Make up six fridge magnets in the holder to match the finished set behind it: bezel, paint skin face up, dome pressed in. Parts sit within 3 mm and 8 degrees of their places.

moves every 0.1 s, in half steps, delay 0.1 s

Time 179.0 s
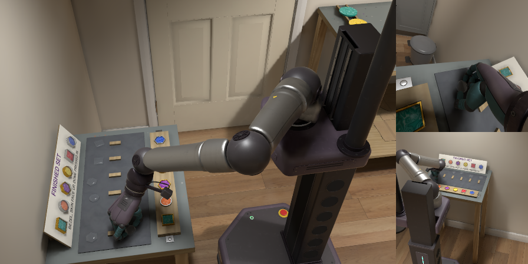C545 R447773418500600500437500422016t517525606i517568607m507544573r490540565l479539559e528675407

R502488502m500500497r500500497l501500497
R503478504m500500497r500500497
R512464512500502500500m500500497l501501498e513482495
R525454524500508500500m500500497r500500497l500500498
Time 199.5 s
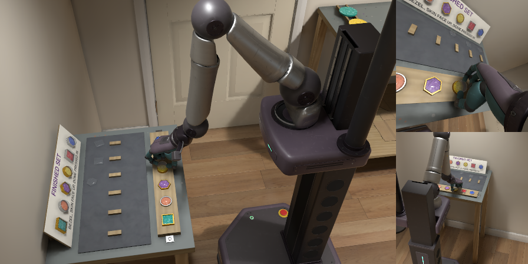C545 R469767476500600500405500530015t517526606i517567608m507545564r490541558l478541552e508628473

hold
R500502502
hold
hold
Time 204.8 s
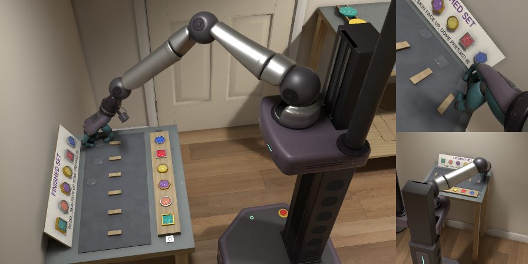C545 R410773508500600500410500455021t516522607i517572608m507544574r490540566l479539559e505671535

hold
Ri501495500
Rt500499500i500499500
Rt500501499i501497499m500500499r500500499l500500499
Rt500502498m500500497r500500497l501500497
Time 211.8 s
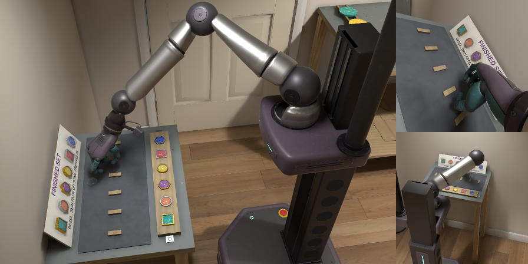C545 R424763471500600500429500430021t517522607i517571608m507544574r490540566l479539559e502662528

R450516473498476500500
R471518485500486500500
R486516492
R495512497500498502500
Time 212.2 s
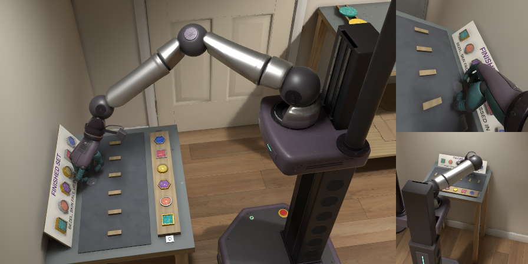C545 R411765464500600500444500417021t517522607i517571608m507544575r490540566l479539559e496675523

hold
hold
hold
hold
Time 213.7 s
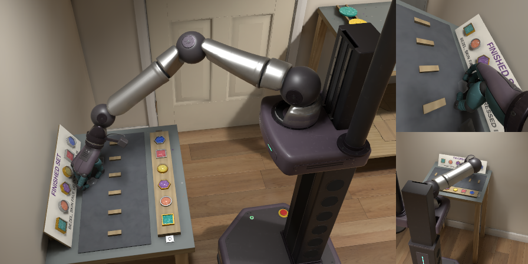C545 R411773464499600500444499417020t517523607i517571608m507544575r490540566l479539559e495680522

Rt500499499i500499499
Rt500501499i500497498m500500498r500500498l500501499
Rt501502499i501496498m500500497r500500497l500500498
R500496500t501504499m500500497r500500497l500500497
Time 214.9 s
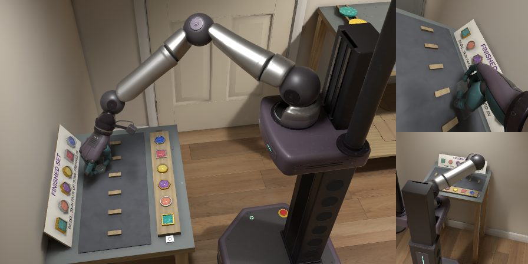C545 R420763472499600500440500420015t517525606i518568608m507544567r490541560l479540554e503667531

R596488578500516498500i500496499
R596496580500516498500i501496499r500500499l500501499
R596498578500516500500t500503499i501495499m500500499
R596498578500516500500t499503499m500500498r500501498l500501498
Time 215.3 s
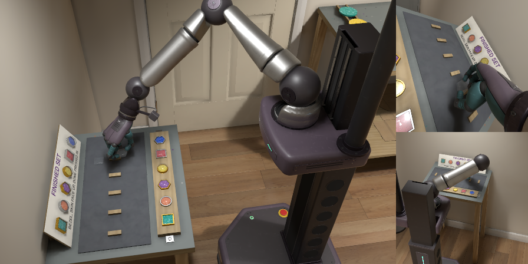C545 R437761486500600500432500427015t517525606i517568608m507544567r490542560l478540554e516657542

R598500578500516500500r500501498
R593500576500516498500
R589502573500516498500t500502499
R574504560500512500500t500501499i500497498m500500501l501500501
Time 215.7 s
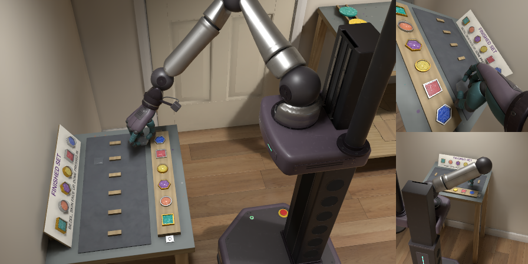C545 R453761500500600500425500434015t517525607i517567608m507544565r490542558l478541553e532651550

R555508543500508500500r500499501
R533510524500504500500m500500502r500499502l501499502
R516510511
hold
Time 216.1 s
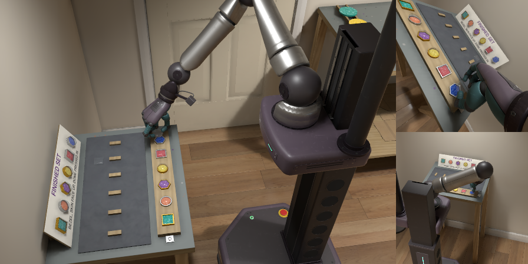C545 R463762508500600499421499438015t517525606i517568608m507544566r490542559l479541553e542650555

hold
hold
hold
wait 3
R501510496506500491500
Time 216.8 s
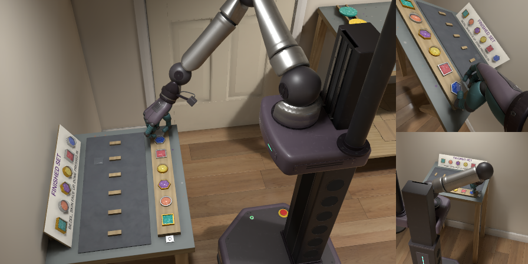C545 R464763509500600499421500439015t517525606i517568608m507544567r490541560l479540554e543651555

R501522494511500484500
R501526492511500484500
R501522496
R502514500
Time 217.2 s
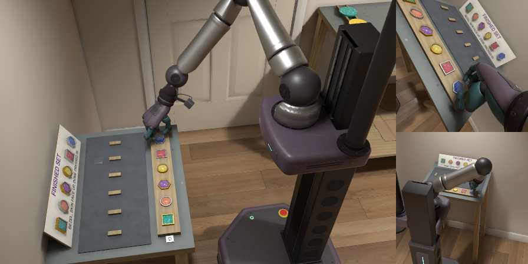C545 R464765509506600503421507439015t517525606i517568608m507544567r490541560l479540554e536648550

R502508500
hold
R502502498
hold
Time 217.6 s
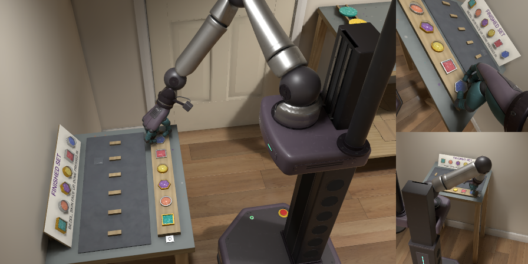C545 R464768509508600505421510439015t517525606i517568608m507544567r490541560l479540554e533648550

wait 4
R504500497
hold
hold
hold
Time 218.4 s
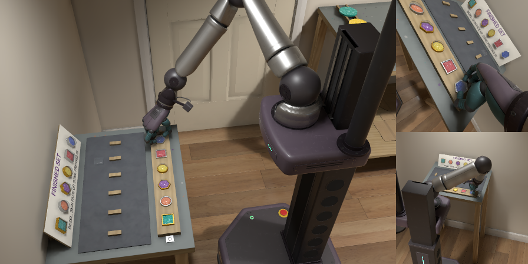C545 R464768509508600505421510439016t517525607i517568607m507544567r490541560l479540554e533648549

Ri500498500
Rt501500500i500499500
Rt500498500i500502500
R502498500t500497500i500503500
Rt499497500
R502498500
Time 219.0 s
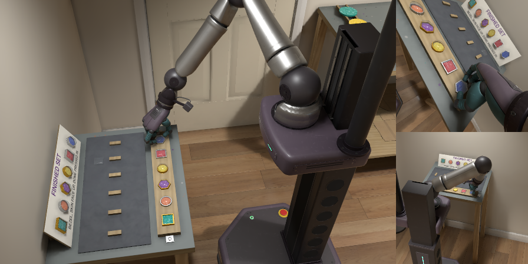C545 R465768508508600505421510439018t517524606i517569607m507544567r490541560l479540554e533648549

R502492500i500501500m500500502r500500502l500500501
R502482500m500500504r500499503l500500502
R497474496500498500500m500500505r500498503l500500503
R486472492498492500500m500500504r500499503l500500502
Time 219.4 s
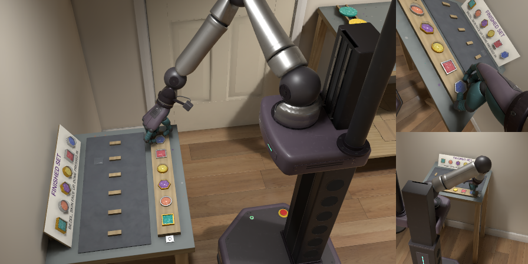C545 R465767509508600505421510439020t516522607i517571607m507544570r490541562l478540556e534647549

R469476485498482500500m500500503l500500502
R447486477496470503500i499501500r500500502
R431492470496460503500r500500502
R425498467496454503500l501499501
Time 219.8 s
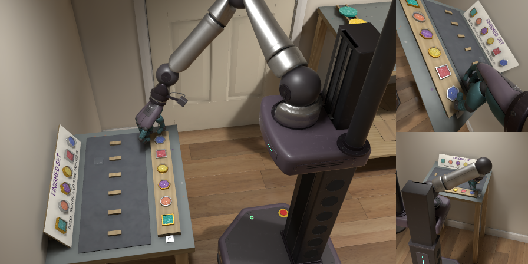C545 R458763506507600505430508430021t516522607i517571607m507544574r490540565l478540558e533649550

R424498465496454503500
R424498465496454503500
R424498465496454503500
R424498465496454503500
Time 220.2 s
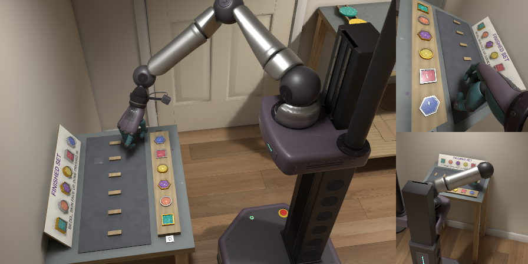C545 R444763500505600504452506413021t516522607i517572607m507544574r490540566l479539559e524663551

R422498466496454503500
R422498466496454503500
R422498466496454503500
R424498465496454503500
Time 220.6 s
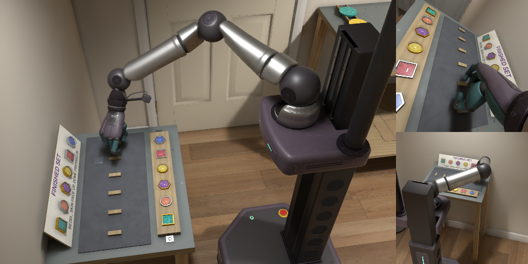C545 R430763494502600503478503402021t516522607i517572607m507544574r490540566l479539559e512675544

R427500467496456503500
R429502468496458503500
R442508474496466503500
R458514481498474502500
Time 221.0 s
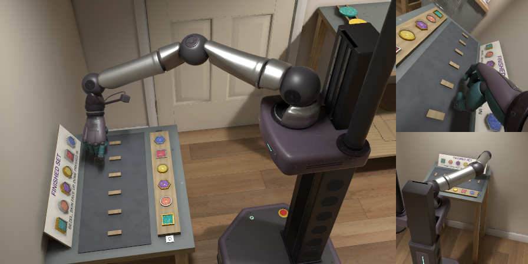C545 R419763489501600501502501400021t516522607i517572607m507544574r490540566l479539559e498686528

R478516490
R491516496500494502500
R500512500
hold
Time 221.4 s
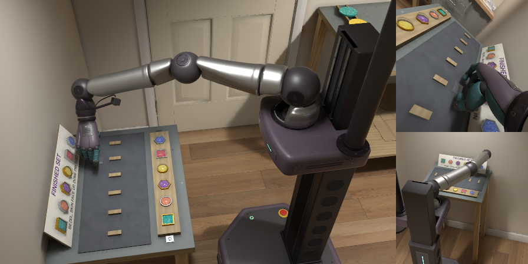C545 R413766486500600500513500401021t516522607i517572607m507544574r490540566l479539559e491693514

R502502500500500500500
hold
R502498500
hold
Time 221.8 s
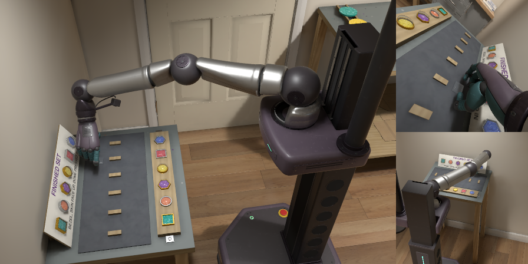C545 R413767486500600500514500401021t516522607i517572607m507544574r490540566l479539559e491694513

hold
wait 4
R502516500
R502530500500502500500
R504534497
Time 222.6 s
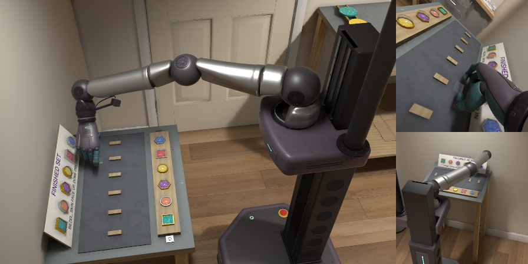C545 R413768486500600500513500401021t516522607i517572607m507544574r490540566l479539559e491695513

R502524500
R504514499
hold
hold
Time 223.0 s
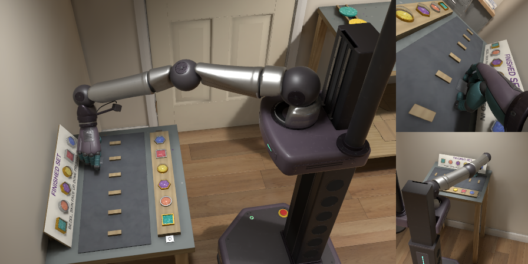C545 R413773486500600500513500401021t516522607i517572607m507544574r490540566l479539559e490698511

Rt501505500i501495501
R502498500
hold
Rt500499499i500499499
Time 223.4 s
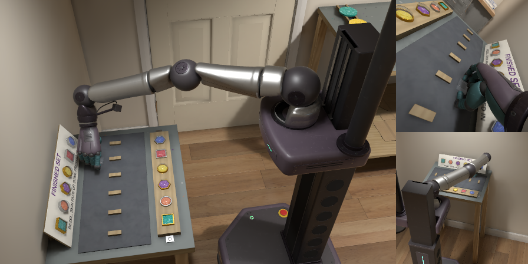C545 R413773486500600500513500401016t517525607i517568608m507544574r490540566l479539559e490698511

Rt500501499i500497498m500500499r500501498l500500499
Rt500502499i500496498m500500497r500500497l500500497
R502496500t500504499
R504488499m500500497r500500497l501500497
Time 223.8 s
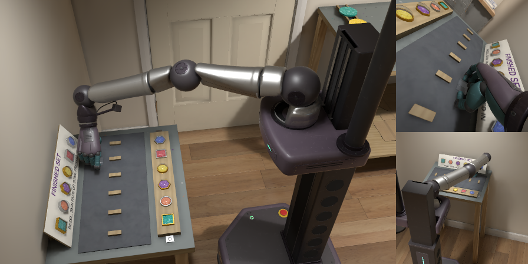C545 R413773486500600500513500401016t517525606i517567607m507544572r490540564l479539557e490698511

R504478497500502500500t500504499i500496499m500500497r500500497
R511464492500506500500m500500497r500500497l501501498
R519456482500512500500i501496499m500500497r500500497l500501498e526454562
R535452469500524500500
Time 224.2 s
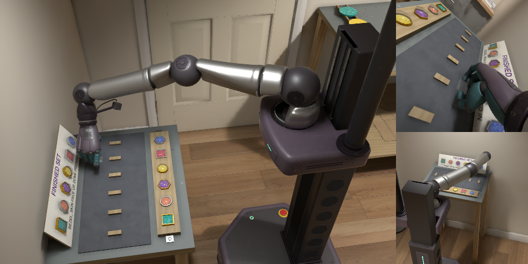C545 R413769485500600500511500401015t517525606i517568607m507544568r490540561l479540555e491695513

R549456456500534500500m500500497r500501498l500501498
R559464446500540500500
R564472439498542500500
R566482437498544500500m500501499r499501499
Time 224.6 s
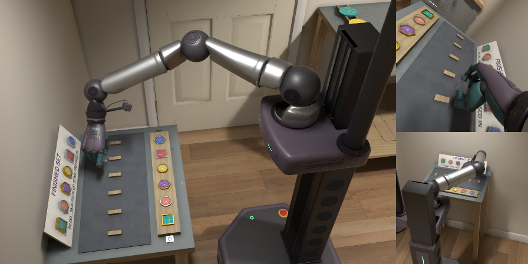C545 R421762478500600501491501400015t517526606i518568608m507544565r490541558l479541552e499683529

R568490437498546500500
R568496437500546500500
R566498437500546500500
R565498435498544500500
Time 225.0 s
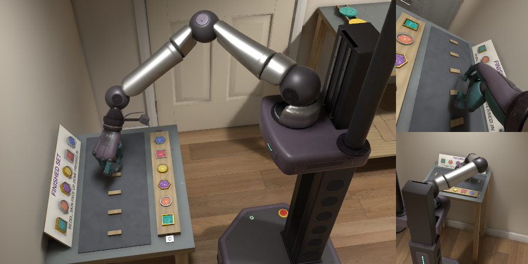C545 R432761467500600500464500407016t517526606i518568608m507545564r490541558l479541552e505670535

R566500437498544500500
R566500437498544500500
R564498437500546500500
R564498437500546500500
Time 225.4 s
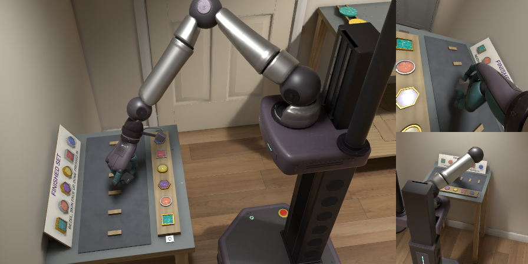C545 R443761456500600500441500420016t517526606i518568608m507545564r490541558l479541552e506653528

R564496439500546500500
R562496440500546502500
R562496440500546502500
R560496440500546502500
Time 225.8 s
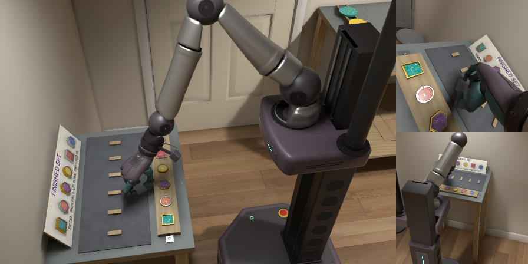C545 R455761446501600500421500439016t517526606i518568608m507545564r490541558l479541552e505634500

R562496442500546500500
R562496442500546500500
R562498442502544500500
R560500442502542502500
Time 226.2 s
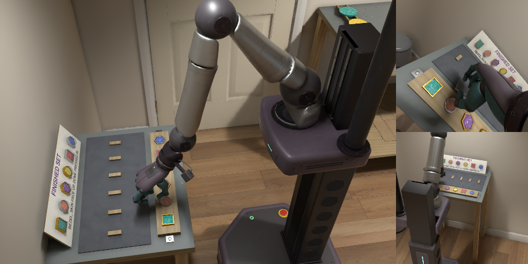C545 R465761435500600499407500463016t517526606i518568608m507545564r490541558l479541552e511626470

R557500447502540502500
R547504457500532500500
R533508471500522500500
R520512486500512500500
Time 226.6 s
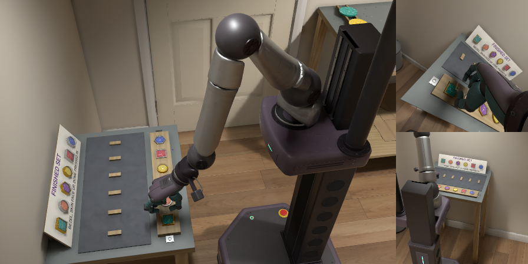C545 R473761427500600500401500483016t517526606i518568608m507545564r490541558l479541552e522625447

R509510494
hold
R502502500
hold
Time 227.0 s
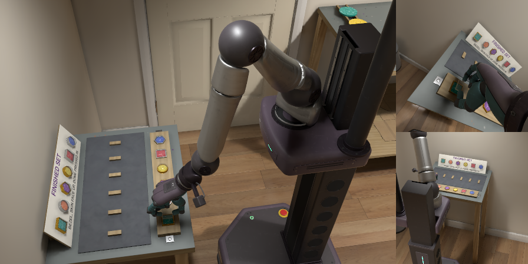C545 R476763425500600500401500489016t517526606i518568608m507545564r490541558l479541552e523626442

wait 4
R501498506
hold
hold
hold
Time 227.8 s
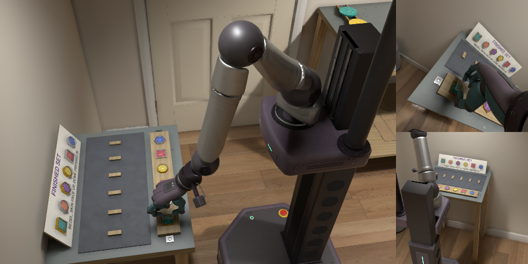C545 R476763425500600500401500488016t517526606i518568608m507545564r490541558l479541552e523626442

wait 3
R500512502500502500500
R502524500500504500500
R502530500
R502524500
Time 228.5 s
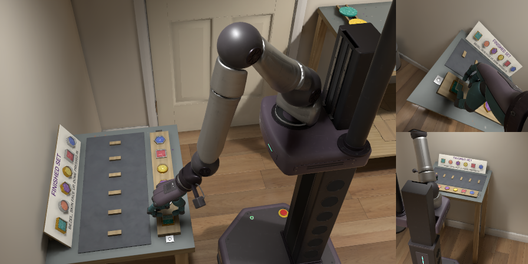C545 R476765425500600500401500490016t517526606i518568608m507545564r490541558l479541552e522628441

R502516502
hold
hold
hold
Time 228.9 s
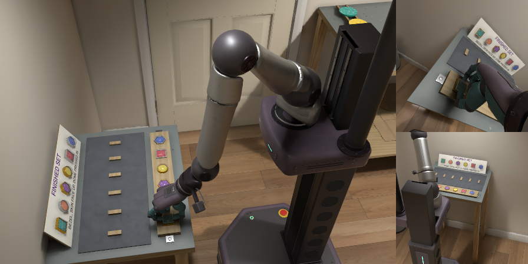C545 R476768425500600500400500490016t517526606i518568608m507545564r490541558l479541552e520631440

hold
Rt500501499i500498499
Rt499500500i500499500
Rt500498500i500502500
Rt500496500i500503500
Rt500497500
